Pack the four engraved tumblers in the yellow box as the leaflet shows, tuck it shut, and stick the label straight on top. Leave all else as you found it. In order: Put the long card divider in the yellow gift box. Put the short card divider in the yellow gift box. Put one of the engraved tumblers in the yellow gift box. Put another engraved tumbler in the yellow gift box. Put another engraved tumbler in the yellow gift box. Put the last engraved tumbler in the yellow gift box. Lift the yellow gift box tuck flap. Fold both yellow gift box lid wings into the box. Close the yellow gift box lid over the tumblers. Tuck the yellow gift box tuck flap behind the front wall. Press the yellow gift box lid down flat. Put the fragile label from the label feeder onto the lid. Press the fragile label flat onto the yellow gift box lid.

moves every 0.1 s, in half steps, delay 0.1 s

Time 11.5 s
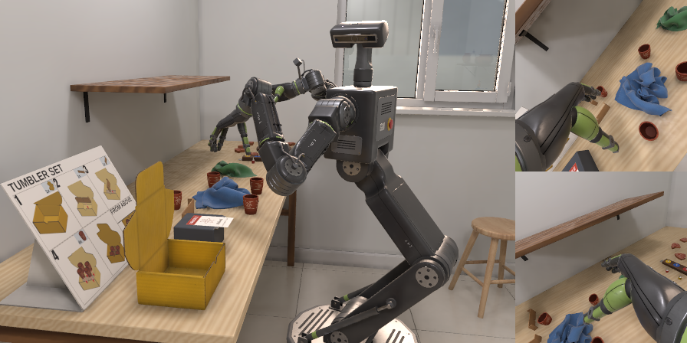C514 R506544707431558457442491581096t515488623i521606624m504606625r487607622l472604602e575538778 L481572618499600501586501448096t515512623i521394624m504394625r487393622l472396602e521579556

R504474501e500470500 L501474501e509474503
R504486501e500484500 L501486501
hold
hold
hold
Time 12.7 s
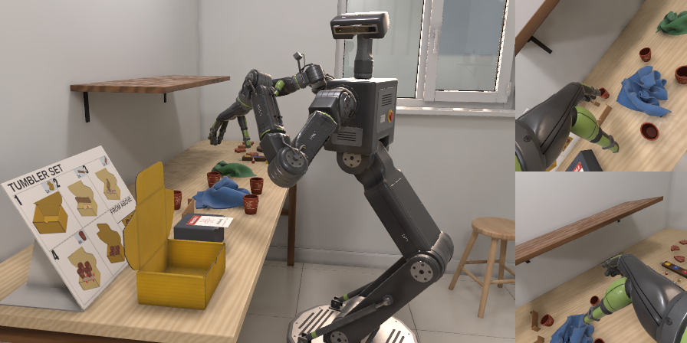C514 R506540707431558457442491581088t515488623i518605624m504576620r488586622l472595607e575532778 L481568618499600501586501448096t515512623i521394624m504394625r487393622l472396602e522574556

Rr501481459l502469454
Rm501498487l501494469
Rm500499496r501500496l501501491
Rr501500498l501500498
Rr501500498l501500498
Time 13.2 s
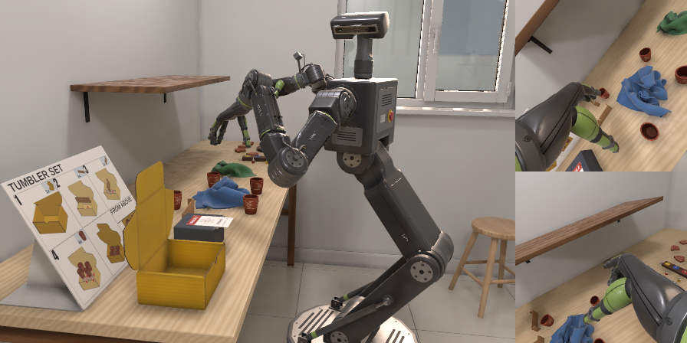C514 R506540707431558457442491581072t515488623i515605624m506544575r490540570l479539562e575532778 L481568618499600501586501448096t515512623i521394624m504394625r487393622l472396602e522574556

Rr500500498 B500501501
Rr500500498 B500504506
Rl500500499 B500511514
Rr500500498 B500519524
B499527534
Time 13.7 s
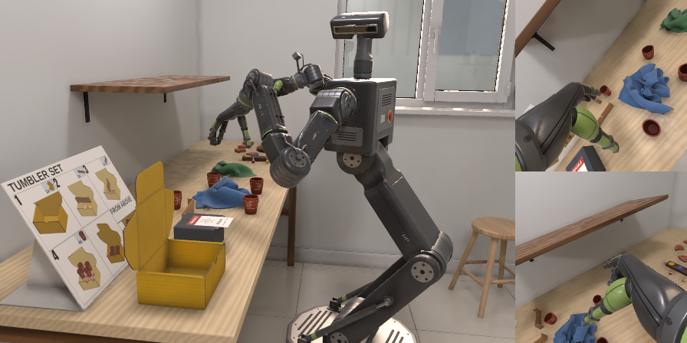C514 R503540703432558455440491579072t515488623i515605624m506544574r490540567l479539560e572532776 L481567613499600500587501451096t515512623i521394624m504394625r487393622l472396602e523574553

B499535544
B498541551
B498546559
B497550565
B497554570
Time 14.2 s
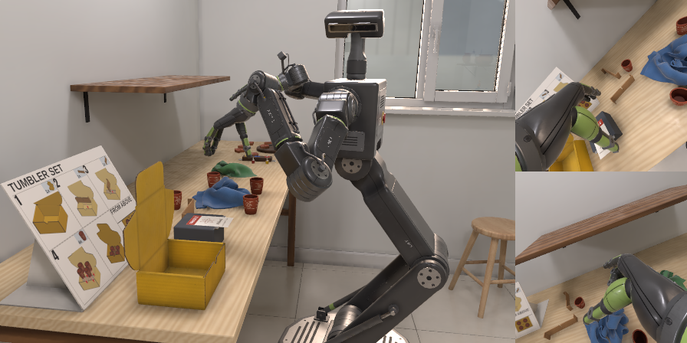C514 R487540665442558443426491567072t515488623i515605624m506544574r490540566l479539560e543532752 L481568573499600500595501468096t515512623i521394624m504394625r487393622l472396602e533574525

B496558574
B496560576
B496561577
B496561579
B496560577
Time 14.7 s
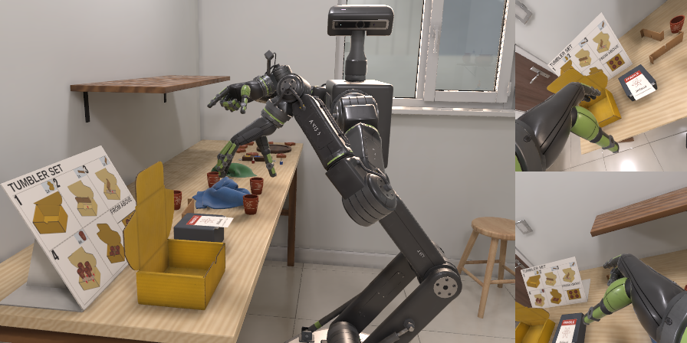C514 R477540604460558429410491543072t515488623i515605624m506544574r490540566l479539560e507532705 L497568514499600500600501496096t515512623i521394624m504394625r487393622l472396602e560574484

B496558575
B496555571
B497551565
B498547559
B498541552
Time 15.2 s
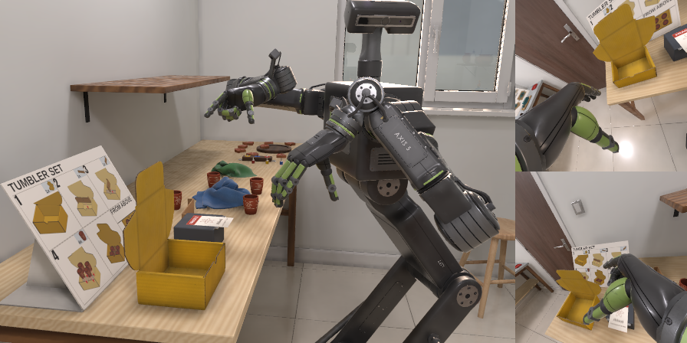C514 R484540547480558421402491518072t515488623i515605624m506544574r490540566l479539560e485532651 L527568466499600500597501522096t515512623i521394624m504394625r487393622l472396602e596574452

B499534544
B499527535
B500520526
B500513516
B500505507
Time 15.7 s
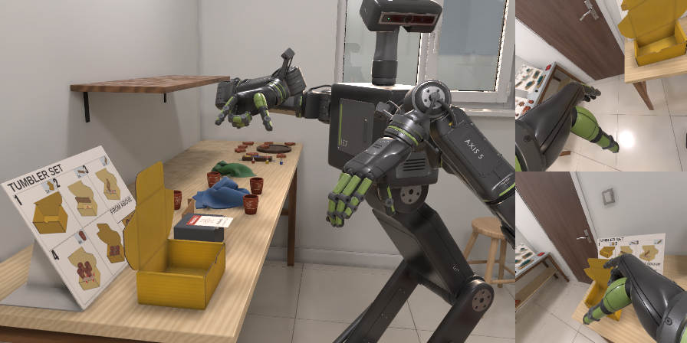C514 R493540518491558419401491504072t515488623i515605624m506543574r490540566l479539560e480532619 L548568444499600500593501536096t515512623i521394624m504394625r487393622l472396602e620573439

hold
hold
hold
R503498497
hold
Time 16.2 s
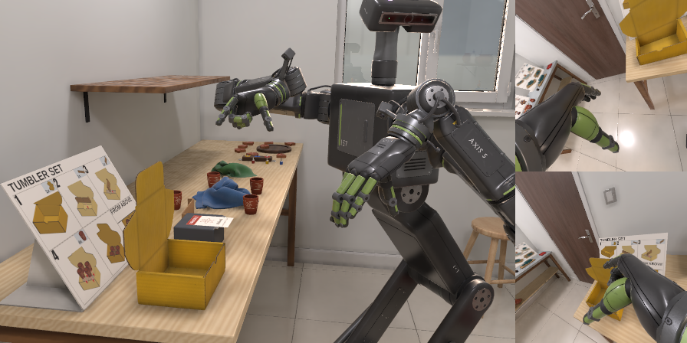C514 R493540518492558419400491504072t515488623i515605624m506543574r490540566l479539560e479532616 L548568444499600500593501536096t515512623i521394624m504394625r487393622l472396602e622573438

hold
hold
hold
hold
R501498501 L501498501
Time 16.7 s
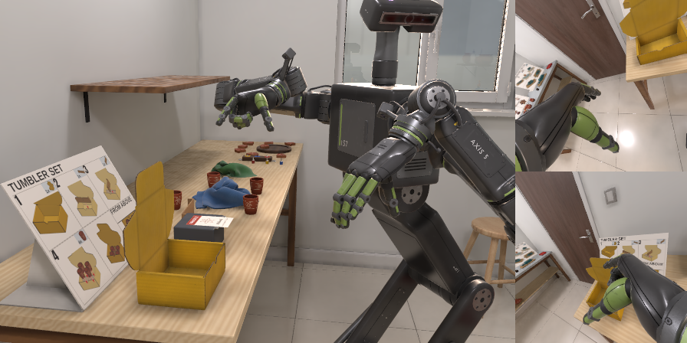C514 R493540517492558419400491503072t515488623i515605624m506543574r490540566l479539560e479532615 L548568444499600500593501536096t515512623i521394624m504394625r487393622l472396602e622574438

hold
hold
hold
hold
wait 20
R488512519507502496500t500504501i500492501 L486492495509492508500t500496501i500504501m500505500r500505500l500503502e507492498
